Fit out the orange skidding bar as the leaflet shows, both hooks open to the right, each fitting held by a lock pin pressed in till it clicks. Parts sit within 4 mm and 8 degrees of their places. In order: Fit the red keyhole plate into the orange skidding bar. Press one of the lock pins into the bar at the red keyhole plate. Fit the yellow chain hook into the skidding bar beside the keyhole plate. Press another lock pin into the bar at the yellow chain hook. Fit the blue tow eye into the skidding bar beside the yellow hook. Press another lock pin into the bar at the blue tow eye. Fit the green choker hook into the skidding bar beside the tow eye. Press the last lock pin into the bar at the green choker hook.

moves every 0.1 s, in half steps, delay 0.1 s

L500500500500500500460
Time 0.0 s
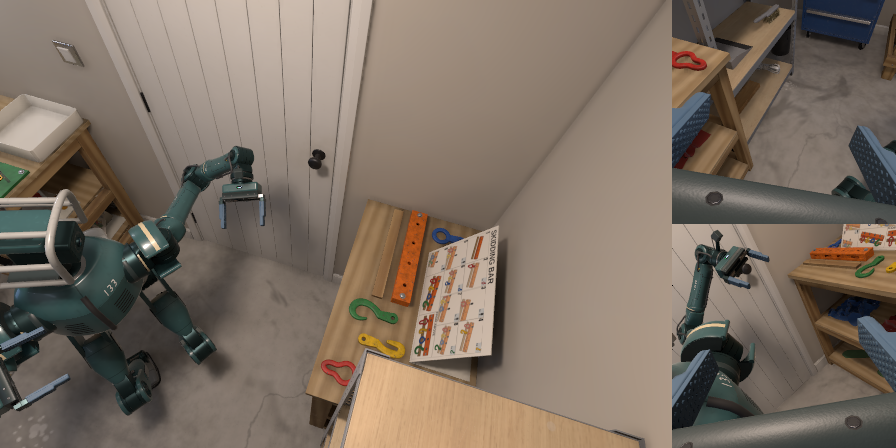C555 R364715304572521566564517425110e309774246 L445740404508543410402520501110e390768474

L503506487502496501460
L508514467502492504460
L515526441503486505460
L519536418502478507460
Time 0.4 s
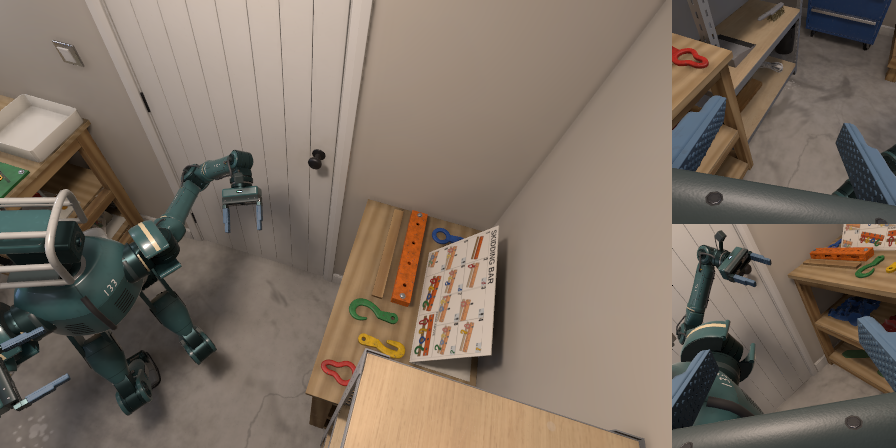C555 R364715304572521566564517425110e309774246 L447744395513545412402517494074e389767474

L522542405503474508460
L522544399503474508463
L525544399505474510500
L525544399505472510500
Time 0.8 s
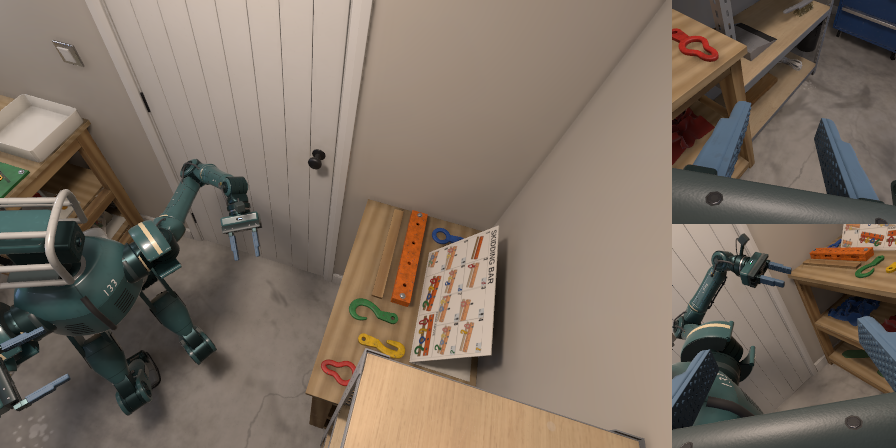C555 R364715304572521566564517425110e309774246 L451752378525548416403511478043e392759474

L523544398505472507500e554420484
L522542399505474507500
L522542399503474508500
L522544397503474508500e612432436
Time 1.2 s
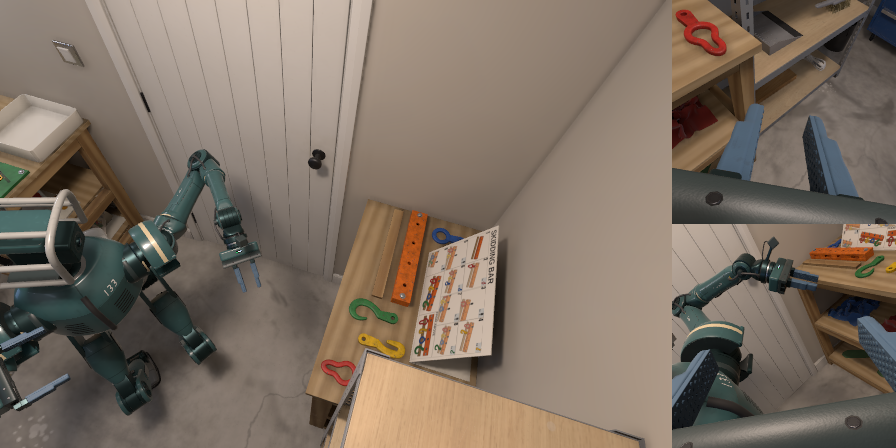C555 R364715304572521566564517425110e309774246 L456761357537554424409507460033e407741468

L517540405502478507500
L516532424499480507500
L514526435500482506500
L516524442500482506500
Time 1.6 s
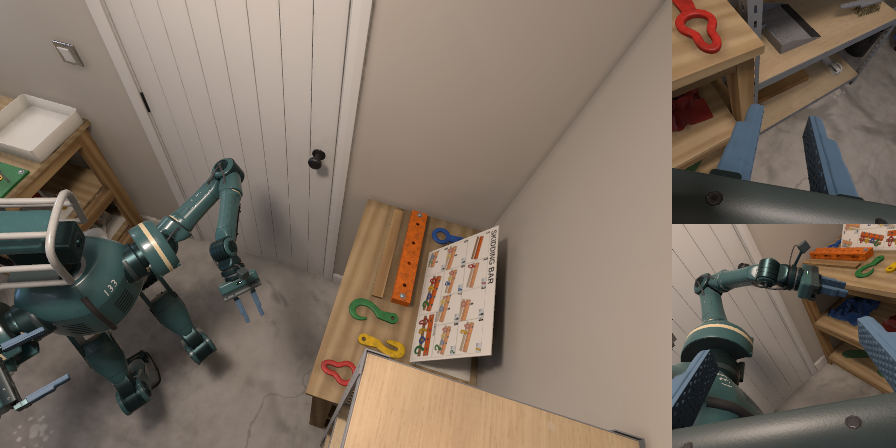C555 R364715304572521566564517425110e309774246 L459769340544557431415504448033e432745453

L517522454500484506500
L512518462500486506500
L508516464500490503500e541592414
L506518463502490501500e529552424
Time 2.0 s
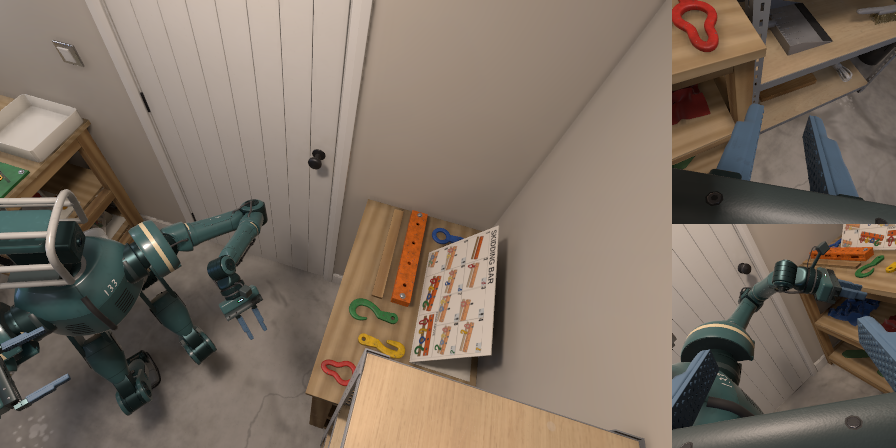C555 R364715304572521566564517425110e309774246 L462773330549559436420501439033e448772433

L507518461503490503500e524540430
L507518458502490504500
L507516461502490504500
L504510477
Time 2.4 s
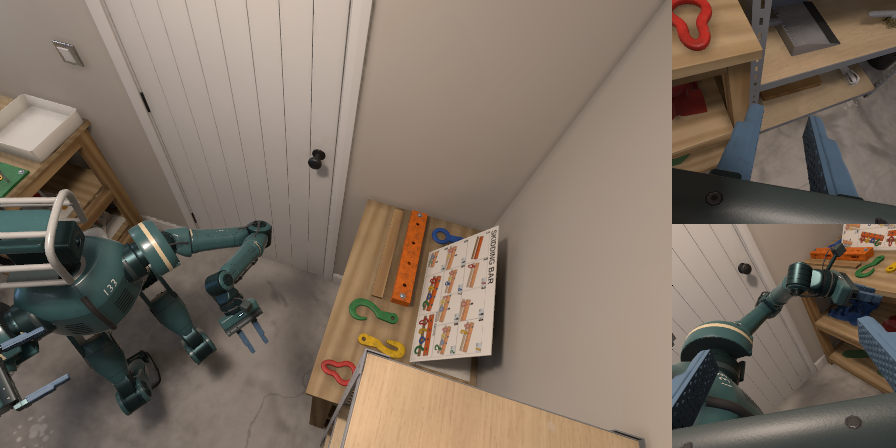C555 R364715304572521566564517425110e309774246 L463777322552562441425500434033e452780419

hold
hold
hold
R500498500
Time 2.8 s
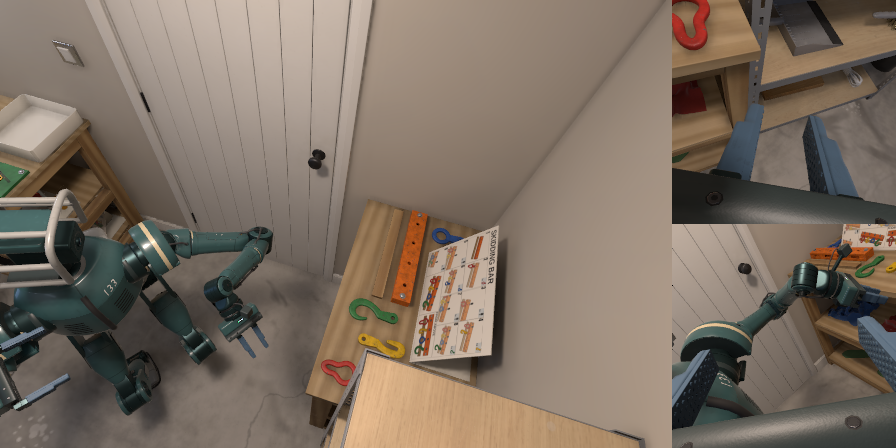C555 R364715304572521566564517425110e309774246 L463777322552562441425500434033e452780418

R500490500e500490500 L500492500e500490500
R500478500e500478500 L500478500e500478500
R500466500e500466500 L500464500e500464500
R500454500e501454498 L500454500e501456498
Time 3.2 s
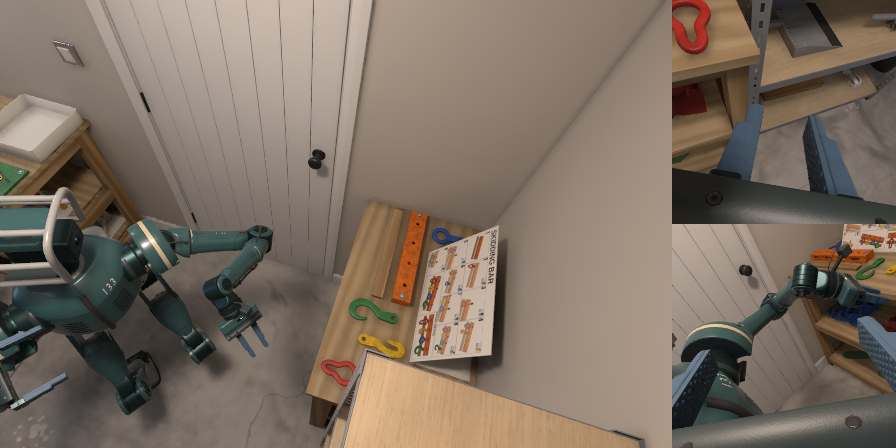C555 R364711304572521566564517425110e309770246 L463772322552561441425500434033e452776417

R500446500e504446498 L500446500e502454494
R500450500e503450500 L500450500e501456496
R500454500e500454500 L500454500e500456497
R500456500e500456500 L500456500e500456500
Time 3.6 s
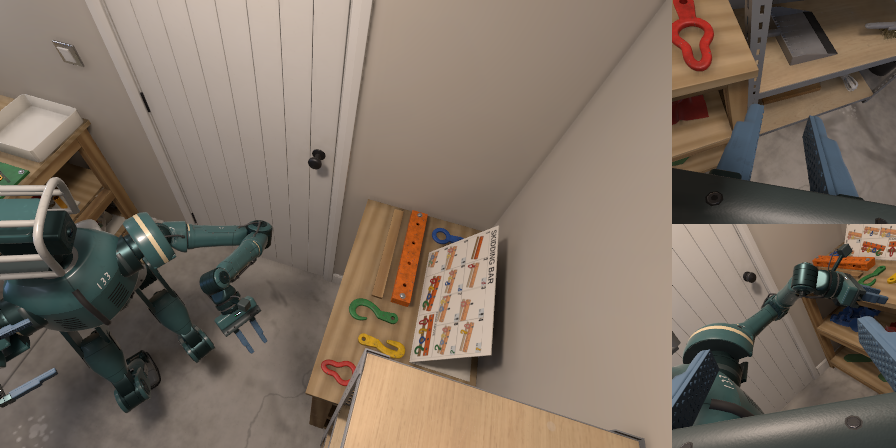C555 R364700304572521566564517425110e310759246 L463762322552562441425500434033e453767417

R500456500e500456500 L500456500e500456500
R500458500e500458500 L500458500e500456500
R500458500e500458500 L500460500e500458500
R500464500e497464500 L500464500e499460502
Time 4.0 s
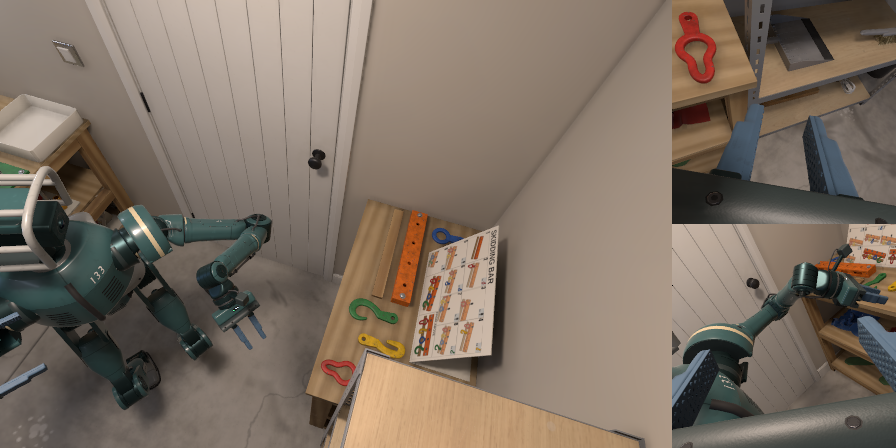C555 R364691304572521566564517425110e310750246 L463753322552562441425500434033e453758417

R500460500e499460502 L500460500e500458500
R500456500e500458500 L500456500e500456500
R500456500e500458500 L499456502e500456500
R500464500e499464502 L500464500e499460502
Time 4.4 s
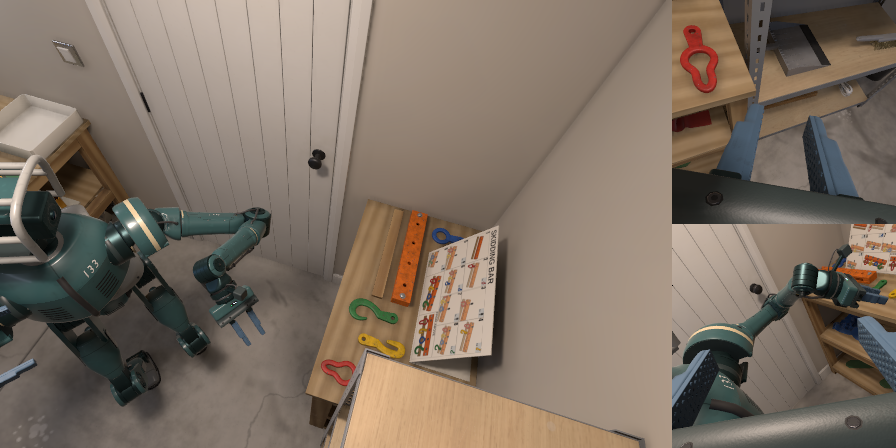C555 R364683304572521566564517425110e310742246 L463744322552562441425500434033e453749417

R500474500e496474502 L500474500e498464506
R500486500 L500486500e498478506
hold
hold
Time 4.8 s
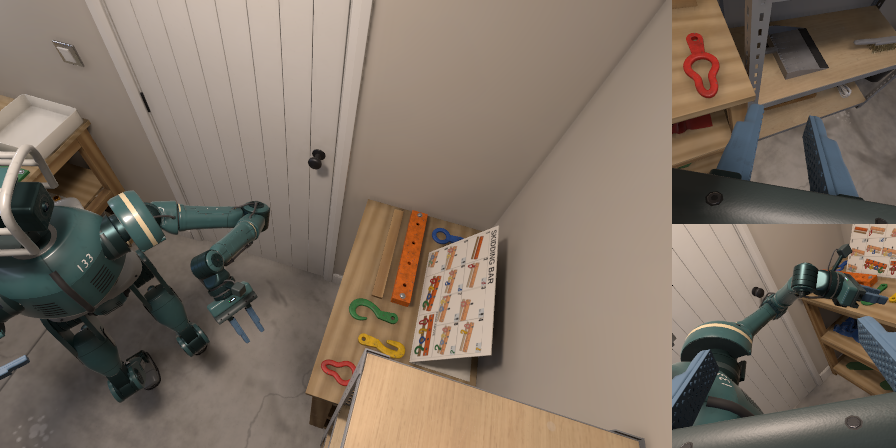C555 R364679304572521566564517425110e309738246 L463741322552562441425500434033e452744418

hold
hold
hold
R500500500 B503502502
B511505506
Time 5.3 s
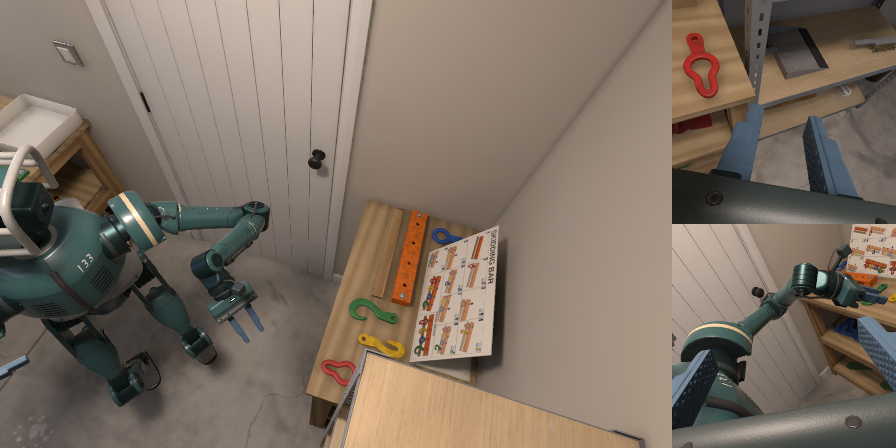C555 R364679304572520566564517425110e310738246 L463741322552561441425500434033e453745418

B520510511
B530515516
B538519520
B545523525
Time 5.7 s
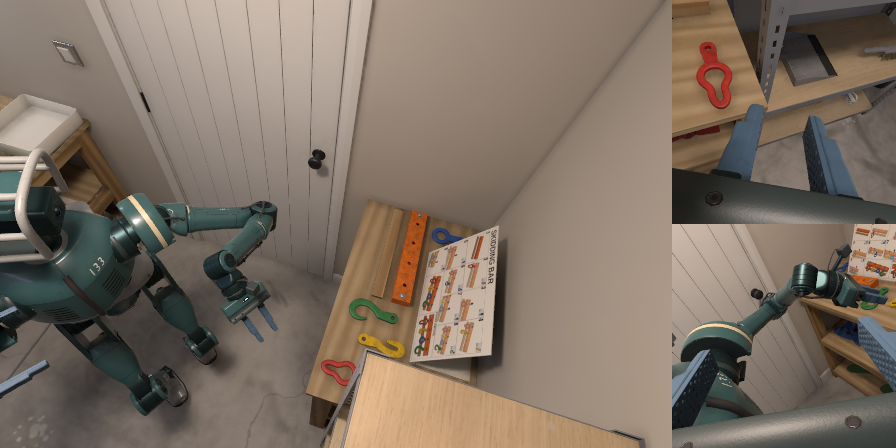C555 R378679301569520569567517428110e326738241 L477741324555561443428500431033e462744418

B551526528
B556529531
B560531533
B562533534
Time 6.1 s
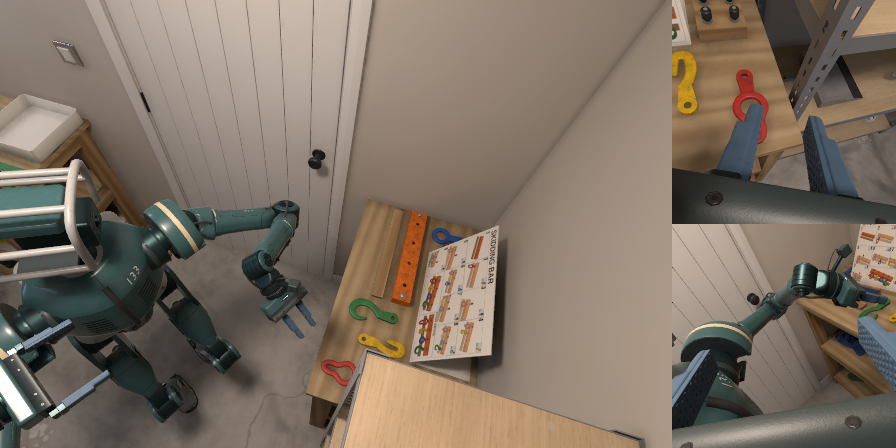C555 R408679297563521575573517434110e362738232 L504741328559562448434500425033e481744421

B563533535
B563533535
B562532534
B559531533
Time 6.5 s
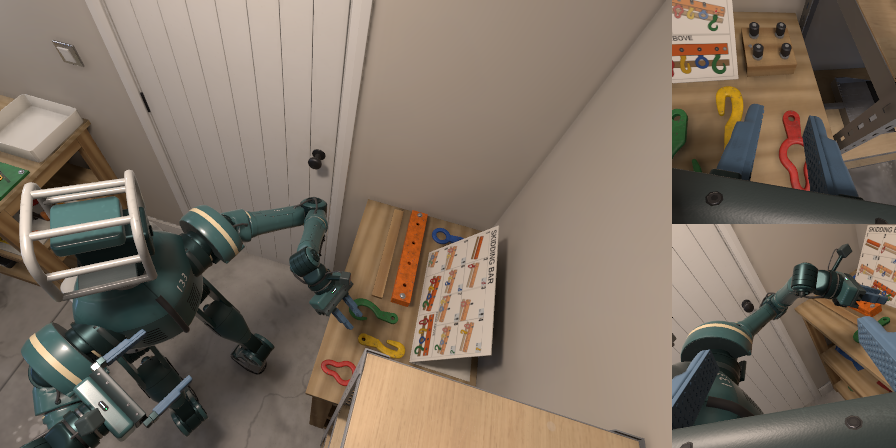C555 R443679295555521581579517442110e403738226 L536741336564562454442500418033e503744426

B554528530
B549526527
B542522523
B534518519
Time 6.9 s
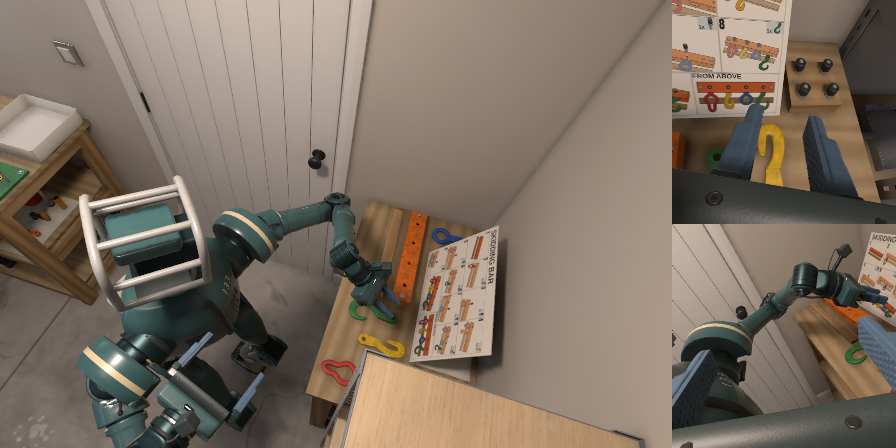C555 R471679296548521585584517448110e436738225 L560741344568562460449500414033e520744432

B526513515
B517508510
B509504505
hold
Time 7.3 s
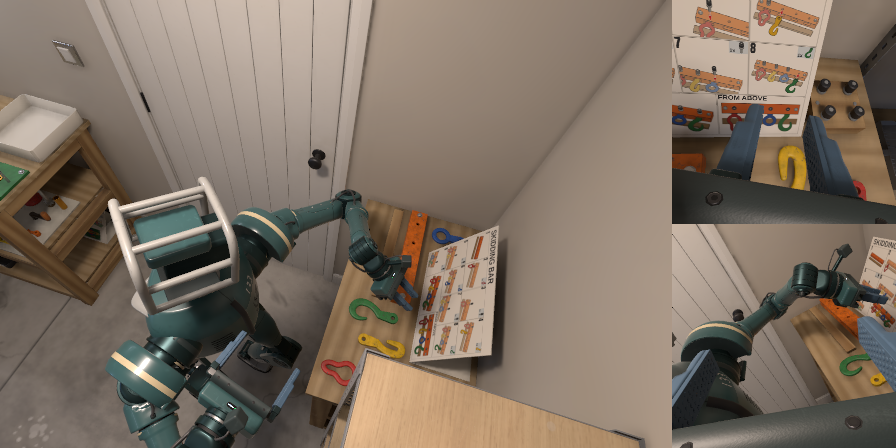C555 R482679297546521587585517451110e449738225 L569741348569562462452500412033e526744434

hold
hold
hold
L488514487502498504500
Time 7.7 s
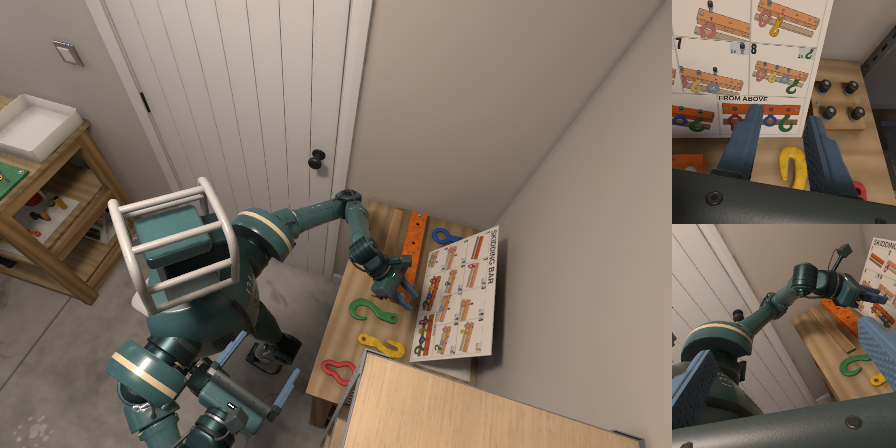C555 R481679297546521586585517451110e449738225 L569741348569562462452500412033e526744434

L471532469503496508500
L454550449507496514500
L445562438508494518500
L437568432508492521500e533518417
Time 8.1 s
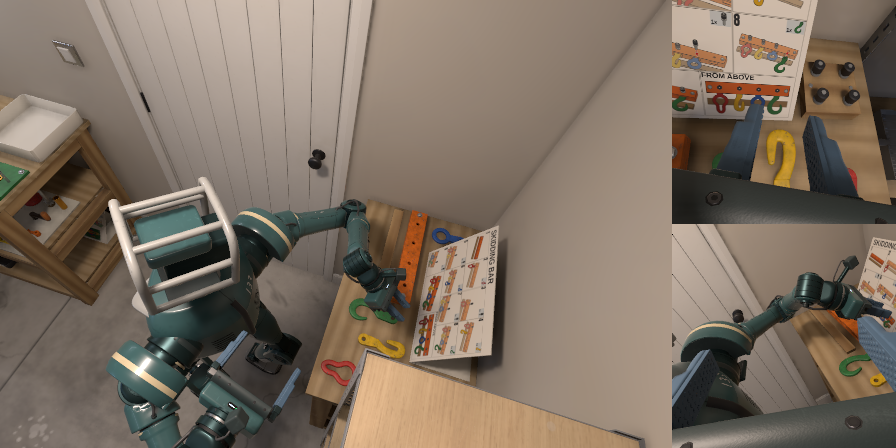C555 R481679297546521586585517451110e449738225 L559752337563570467455499411033e531750422

L434570429508492521500e533492423
L435568432510492519500e532478424
L435570432510492522500e529478422
L435568432510494522500e523478416
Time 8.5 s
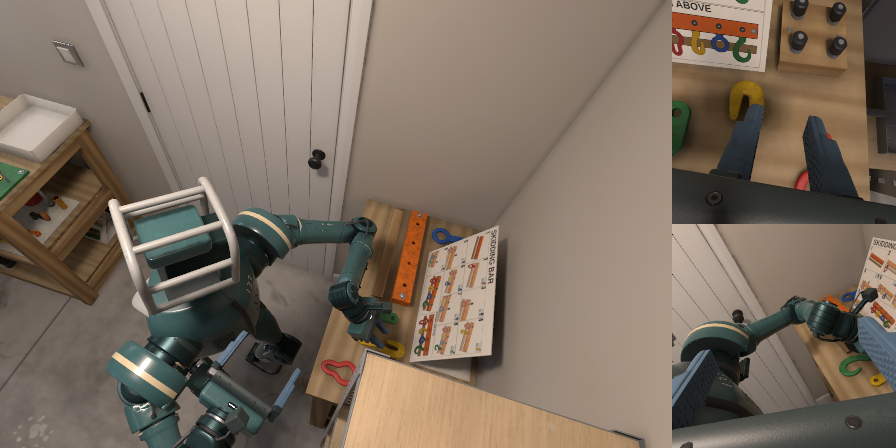C555 R481679298546521586585517451110e449738225 L547764325555580475460499408033e538747405

L435568432508494521500e519476418
L435568432508494521500e513474413
L438564435507494519500e507476416
L450552448507494517500e500490431
